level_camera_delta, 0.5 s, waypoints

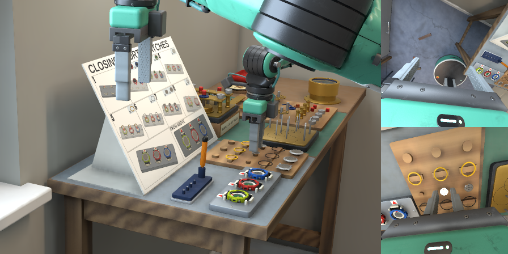R 182 506 1470, 0 100 0, 39 0 92, 27. L -77 236 957, 0 100 0, 19 0 98, 110. Base. Camera 545, 1 30 95, 100 -4 0

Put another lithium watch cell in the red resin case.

R500509499 L500500500500500500500 B500500500
